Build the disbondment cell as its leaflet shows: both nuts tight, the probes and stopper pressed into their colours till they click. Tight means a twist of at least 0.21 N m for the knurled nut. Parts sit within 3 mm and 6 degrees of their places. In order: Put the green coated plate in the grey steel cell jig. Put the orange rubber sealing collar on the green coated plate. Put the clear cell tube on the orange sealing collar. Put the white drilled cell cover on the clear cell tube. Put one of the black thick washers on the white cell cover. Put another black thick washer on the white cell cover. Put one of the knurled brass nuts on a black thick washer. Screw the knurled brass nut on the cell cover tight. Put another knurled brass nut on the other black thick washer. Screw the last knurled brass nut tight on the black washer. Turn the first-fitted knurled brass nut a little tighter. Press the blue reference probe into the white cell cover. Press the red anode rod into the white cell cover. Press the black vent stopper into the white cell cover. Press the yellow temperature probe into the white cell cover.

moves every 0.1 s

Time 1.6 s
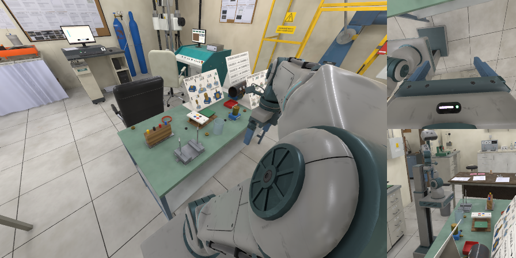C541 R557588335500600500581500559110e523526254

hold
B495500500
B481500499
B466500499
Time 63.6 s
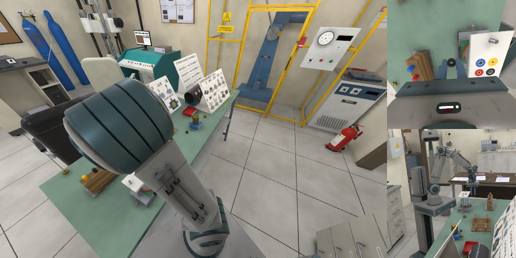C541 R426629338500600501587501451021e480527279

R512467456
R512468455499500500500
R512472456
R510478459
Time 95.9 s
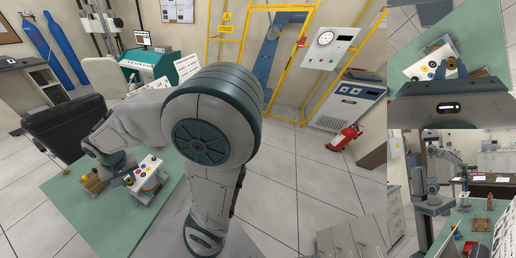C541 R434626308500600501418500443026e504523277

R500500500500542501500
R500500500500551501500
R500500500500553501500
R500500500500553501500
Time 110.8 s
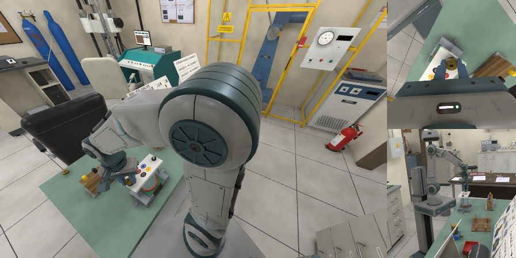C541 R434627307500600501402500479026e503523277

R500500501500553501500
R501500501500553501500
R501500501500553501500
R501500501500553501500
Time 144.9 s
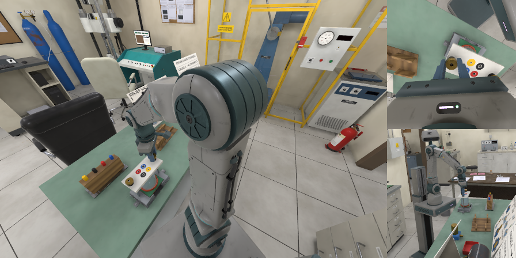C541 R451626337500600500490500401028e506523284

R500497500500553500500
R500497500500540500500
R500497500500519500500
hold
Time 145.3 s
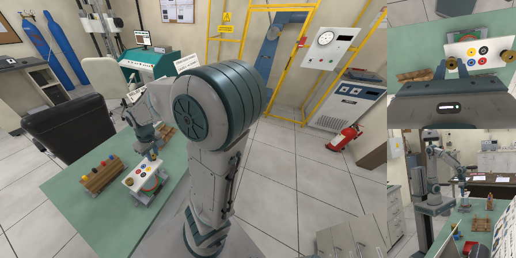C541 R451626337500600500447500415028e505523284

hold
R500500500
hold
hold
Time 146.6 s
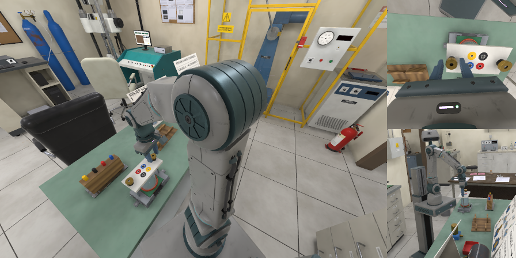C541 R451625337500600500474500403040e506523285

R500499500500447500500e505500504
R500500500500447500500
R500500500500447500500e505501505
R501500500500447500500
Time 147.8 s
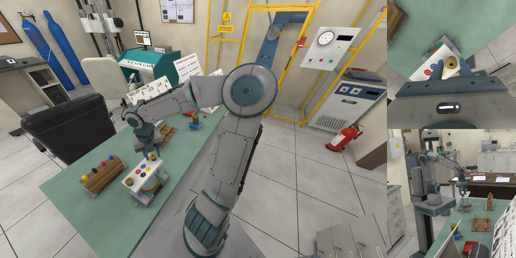C541 R451625337500600500587500549040e529533313

R500500500500447500500
R500500500500447500500
R499500499500447500500e512529538
R499501500500448499500
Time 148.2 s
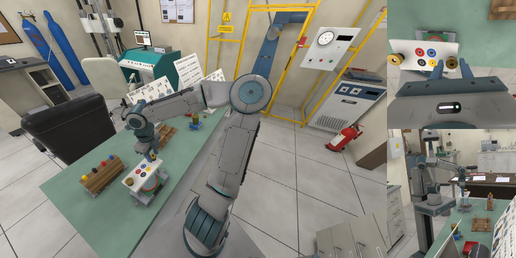C541 R451625337500600500535500594040e536544330

R500501500500448499500
R500500499500447500500e506533532
R500500499500447500500
R500501500500447500500
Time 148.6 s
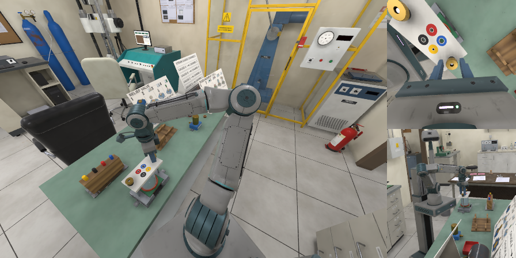C541 R451625337500600500451500587040e538557343

R499500499500447500500e498533527
R499500500500447500500
R500501501500447500500
R499500499500447500500e492533522
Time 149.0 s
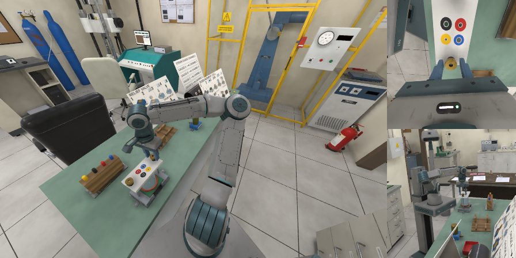C541 R451625337499600500403499526040e537571354

R500500499500450499500
R500500500500467499500
R500500500500487500500
hold
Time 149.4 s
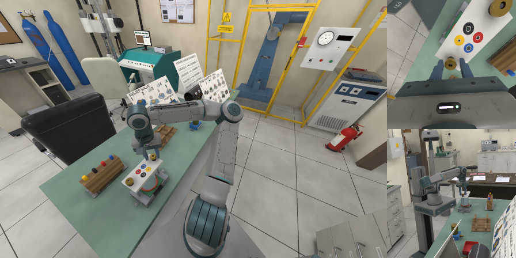C541 R451625337500600500403500477040e535580359

hold
R500500500500501500460
hold
hold
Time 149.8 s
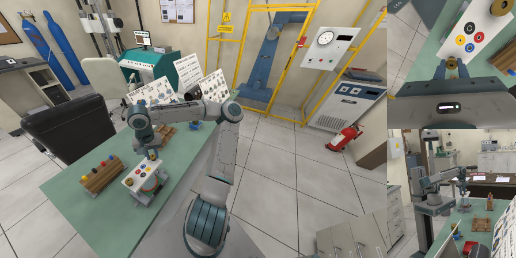C541 R451625337500600500402500478028e535580359

R498500499
R498500499500502500500
R498500499500519500500
R498500499500540500500e505478487
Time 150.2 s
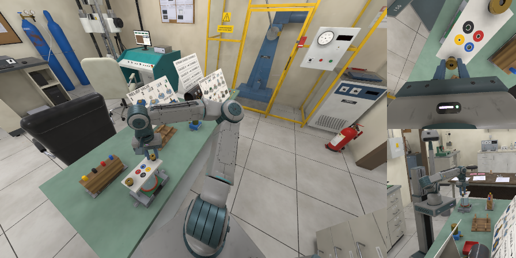C541 R451625337500600500401500488028e535578358

R498500499500551500500
R499500499500554500500
R499500500500554500500e505467477
R499500500500554500500
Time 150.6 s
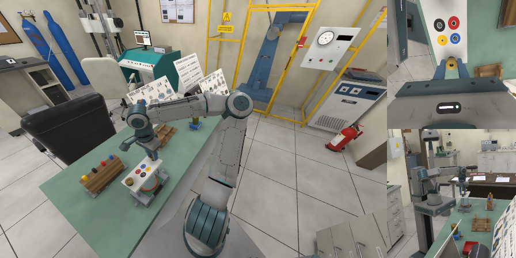C541 R451625337500600500420500560028e538565349

R499500500501554500500e500468474
R500500499501553500500
R500499499501553500500
R500499499501553500500
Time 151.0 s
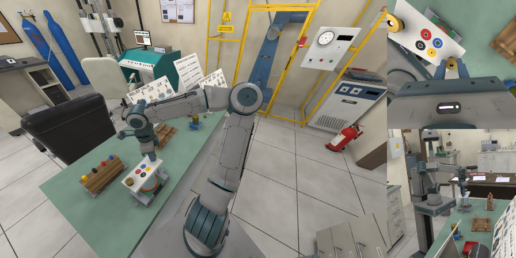C541 R451625337500600500487500599028e537551337

R500499499501553500500e492469467
R500499499501553500500
R500499499501553500500
R500499499501553500500
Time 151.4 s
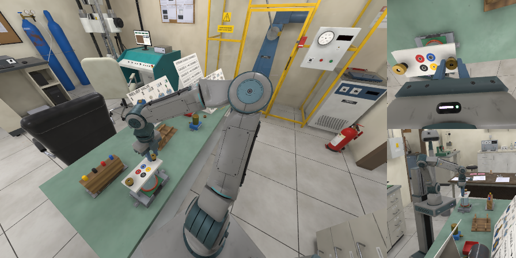C541 R451625337500600500561500579028e533538322

R501498499501553500500
R501498499500553500500e479478461
R501498499500553500500
R501498499500553500500
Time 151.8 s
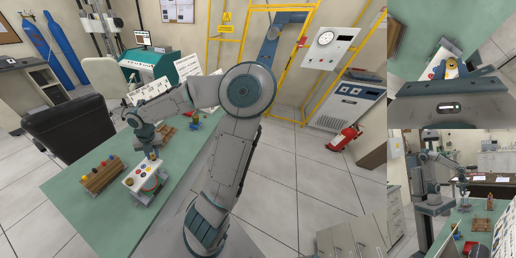C541 R451626337500600500599501513028e524529306

R501498499500553500500e473486462
R500497499500553500500
R500497499500553500500
R500497499500553500500
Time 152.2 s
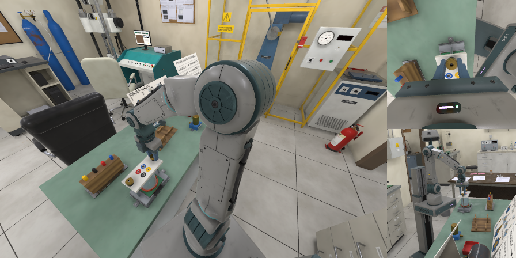C541 R451626337499600500585500447028e512524290

R500497499500553499500
R500497499500553499500
R500497499500553500500
R500497499500553500500
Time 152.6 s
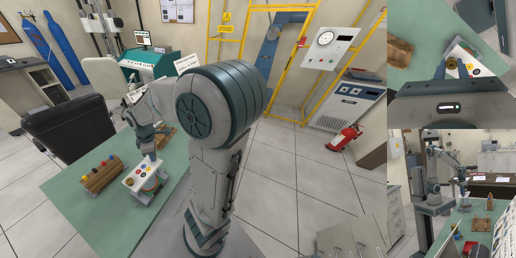C541 R451626337500600500523500403028e506523285

R500497500500553500500
R500497500500551500500
R500497500500533500500
R500497500500513500500
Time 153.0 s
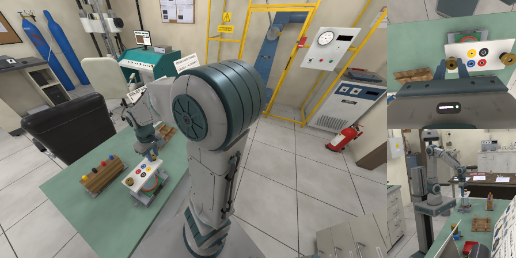C541 R451626337500600500449500414028e505523284

hold
hold
R500500500
hold
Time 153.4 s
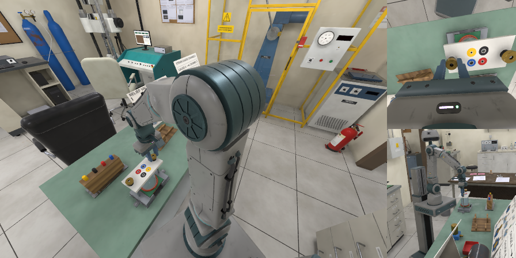C541 R451626337500600500447500415028e505523284

hold
hold
R500500500500500500512
hold
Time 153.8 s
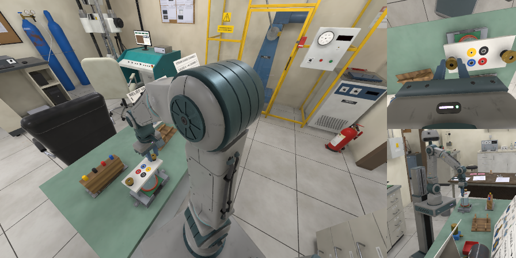C541 R451626337500600500447500415039e505523284

hold
R501499500500484500500
R500497500500463500500
R500497500500451500500
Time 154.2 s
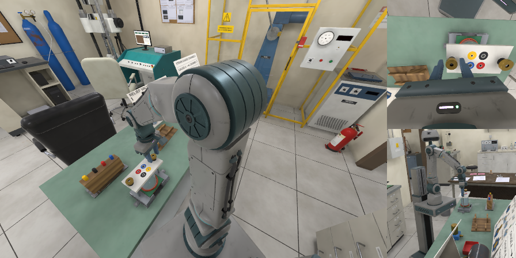C541 R451626337500600500461500408040e506523285

R500499500500447500500e507501506
R500500500500447500500
R500500500500447500500
R500500500500447500500
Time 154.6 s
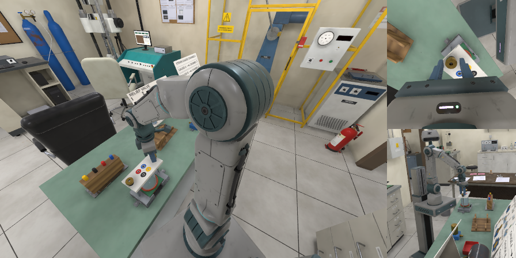C541 R451625337500600500546500411040e511523290

R500501501500447500500
R500501500500447499500
R500501500500447499500
R500500500500447500500
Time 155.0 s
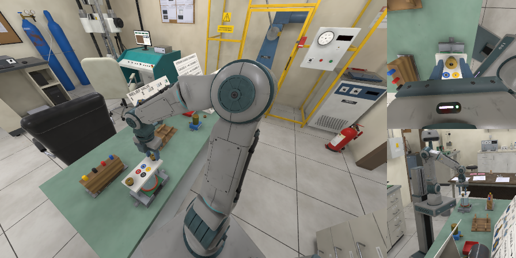C541 R451625337500600500595500470040e522527303

R500500500499447500500
R500500500499448500500e522522541
R499501500500448500500
R500501500500447500500e517526538
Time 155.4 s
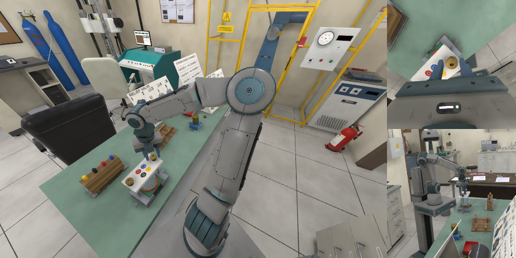C541 R451625337500600500589500546040e532537320

R500500499500447499500
R499500500500447499500e511530537
R499500500500447500500
R500500500500448500500
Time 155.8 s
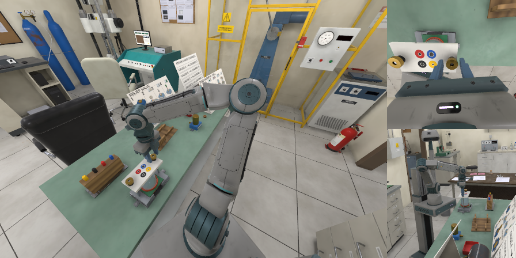C541 R451625337500600500530500595040e537549335

R500500499500448500500e504532531
R499501499500447500500
R499501500500447500500
R500500500500447499500e497533526
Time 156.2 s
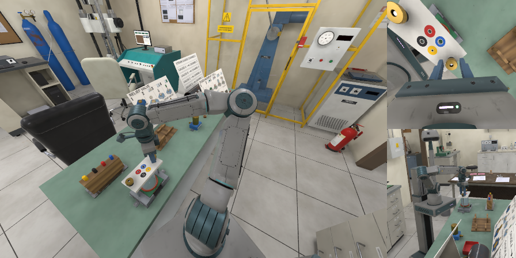C541 R451625337499600500454500589040e538563347

R500500499500447499500
R500501500499447499500e494534523
R500500499500447500500
R499500499500447500500
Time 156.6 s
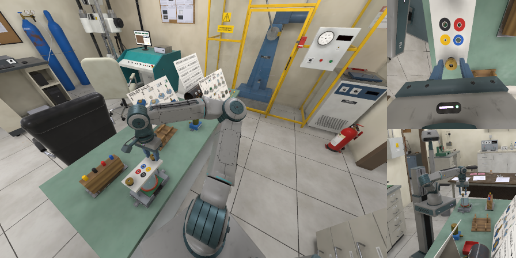C541 R451625337500600500405500530040e536577357

R500500500500448500500e495516509
R500500500500463500500
R500500500500484500500
hold
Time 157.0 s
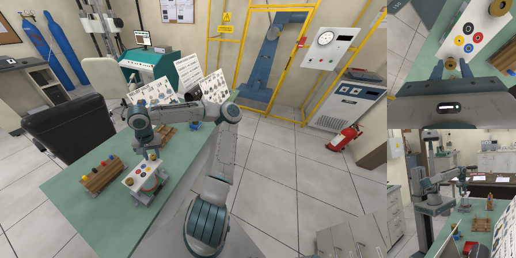C541 R451625337500600500403500478040e534582360

hold
R501500500500500500460
hold
R498500499
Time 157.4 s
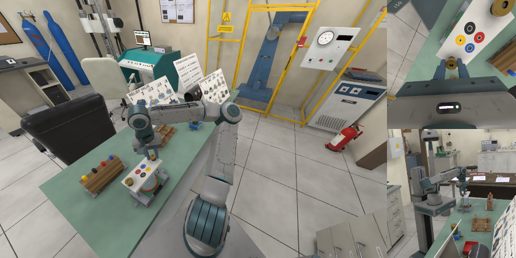C541 R451625337500600500403500477028e534582360

R498500499
R498500499500501500500
R498500499500516500500
R498500499500537500500
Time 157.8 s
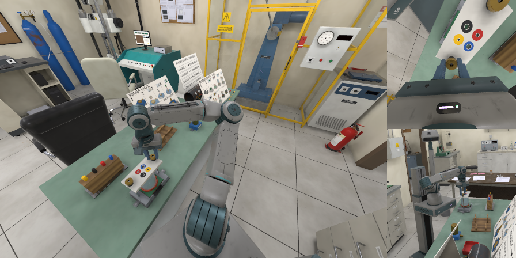C541 R451625337500600500400500493028e535580359

R498500499500550500500
R499500500500553500500
R499500500501554500500e505467478
R499500500501554500500
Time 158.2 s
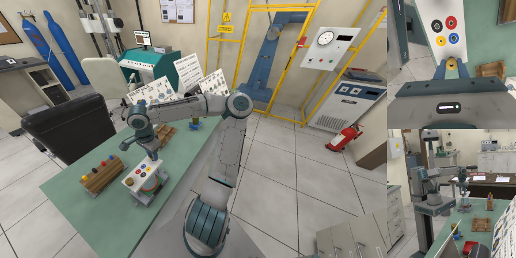C541 R451625337500600500424500565028e538567351

R499500499500553500500
R500500499500553500500
R500499499500553500500e498468471
R500499499501553500500
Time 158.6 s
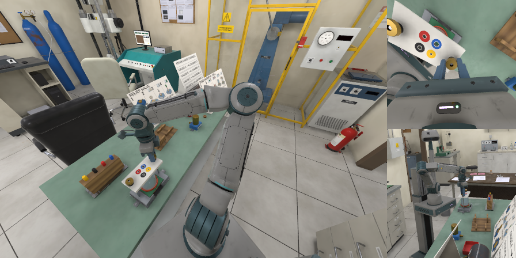C541 R451626337500600500483500599028e538553339

R500499499501553500500
R500499499501553500500e491471466
R500499499500553500500
R501499499500553500500
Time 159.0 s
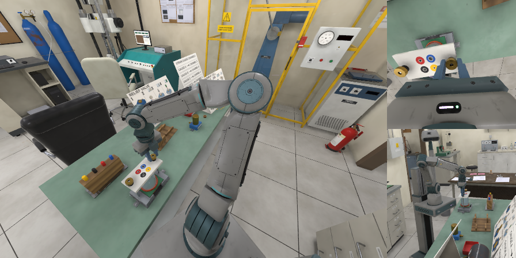C541 R451626337500600500565501576028e534540325

R501498499500553500500
R501498499500553500500
R501498499500553500500e477479461
R501498499500553499500
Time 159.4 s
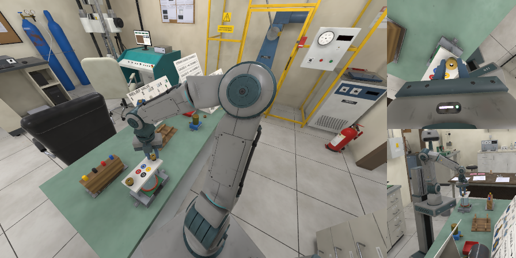C541 R451626337500600500600501507028e525530308

R501498499500553499500e474484462
R501497499500553500500
R500497499501553500500
R500497499501553499500
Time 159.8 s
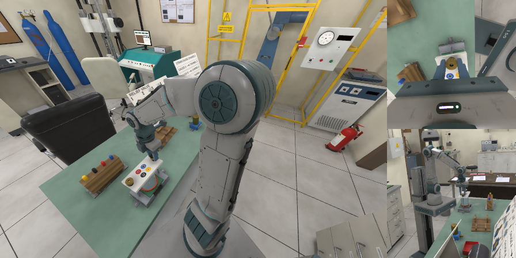C541 R451626337499600500582500442028e513524292

R500497499500553500500
R500497499500553500500
R500497499500553500500
R500497499500552500500
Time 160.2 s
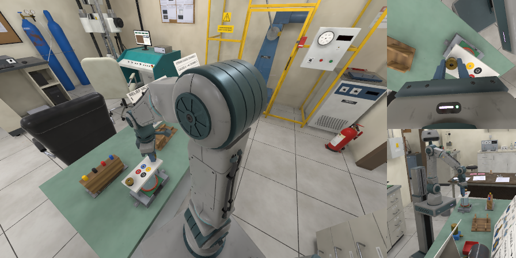C541 R451626337500600500507500400028e506523285

R500497500500552500500
R500497500500552500500
R500497500500538500500
R500497500500517500500
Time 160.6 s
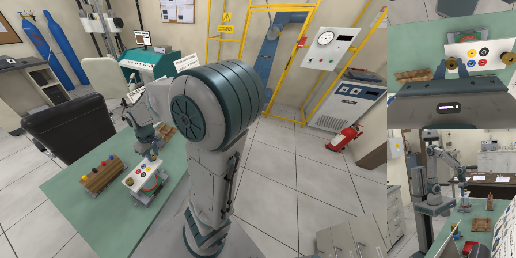C541 R451626337500600500450500414028e505523284

hold
hold
R500500500500500500500
hold
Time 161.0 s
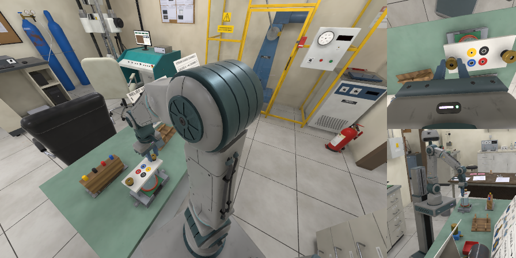C541 R451626337500600500447500415028e504523284

hold
hold
hold
R500500500500500500512
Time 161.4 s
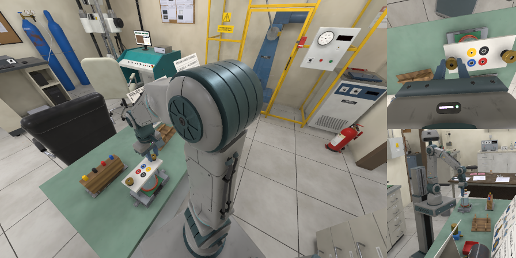C541 R451626337500600500447500415028e504523284

hold
hold
hold
R500499500500488500500
R500497500500467500500
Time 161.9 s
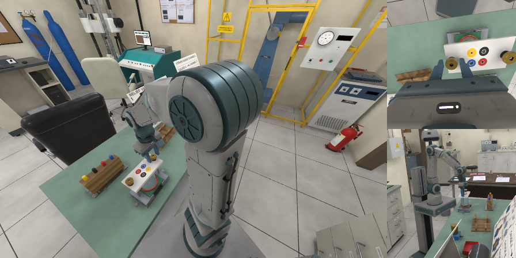C541 R451626337500600500452500412040e505523284

R500497500500452500500
R500499500500447500500e508501506
R500500500500447500500
R500500500500447500500
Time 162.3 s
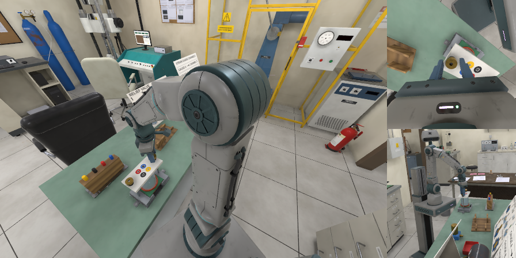C541 R451625337500600500524500403040e509523287

R501500500500447500500
R501501501499447500500e522506527
R500501500499447499500
R499500500500447499500e526512536
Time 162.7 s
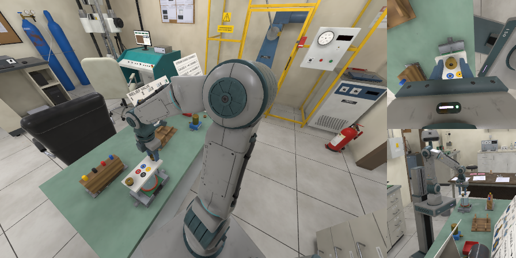C541 R451625337500600500586500449040e518526298

R500500500500447500500
R500500500500448500500
R499501500500448500500
R499501500500447500500e521524541
